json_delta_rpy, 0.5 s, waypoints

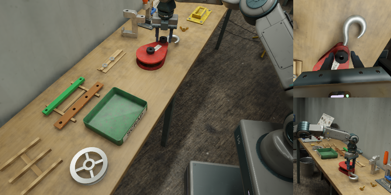R 475 -527 68, -1 -1 -100, -100 1 1, 50. Camera 465 313 639, 7 -63 -77, -99 -12 1

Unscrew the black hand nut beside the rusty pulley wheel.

{"arm": {"position": {"x": 0.5, "y": 0.2, "z": 0.7}, "rotation": {"roll": 0.2, "pitch": -0.7, "yaw": -65.3}}}
